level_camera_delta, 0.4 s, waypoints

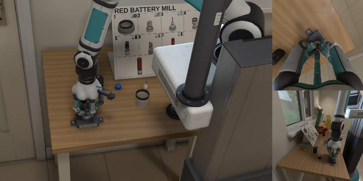R -92 1084 1054, 0 100 0, -99 0 -15, 20, tips 0 -17 146, 16 -6 146, 10 15 146, -12 14 146, -17 -6 146. Base. Camera 1149, 6 68 73, 100 -8 0

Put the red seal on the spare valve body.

R500507500500500500485t500505497i493502497m497495497r504495497l506502497 B500500500
